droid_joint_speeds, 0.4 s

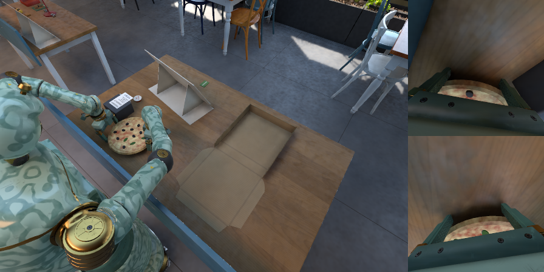R joints 77 -11 -86 50 104 -93 -30, 498 113 16, -8 15 -99, -88 -47 0, 110. L joints 97 72 -120 120 91 -63 4, 389 322 16, 8 -14 -99, 89 45 1, 110. Torso joints 300. Base. Camera 168 -508 924, 46 38 -80, 64 -77 0

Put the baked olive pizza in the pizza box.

[-0.03, 0.28, 0.32, 0.21, 0.32, 0.01, -0.23, 0.00, 0.01, 0.35, 0.16, 0.10, 0.25, 0.41, -0.58, 0.00, 0.000, 0.000, 0.000, 0.000]
